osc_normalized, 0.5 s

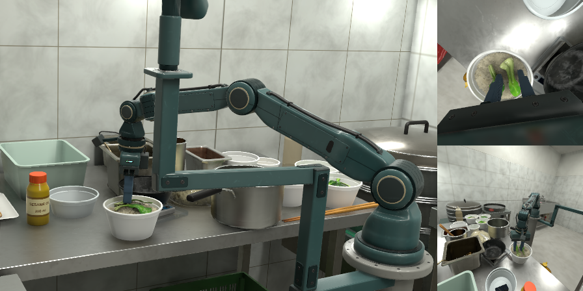R 569 332 891, 3 2 -100, 91 -42 2, 32. Camera -854 919 1409, 84 -50 -24, -49 -87 7

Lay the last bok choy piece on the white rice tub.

[-0.003, -0.006, 0.168, 0.000, 0.000, 0.000, -0.31]
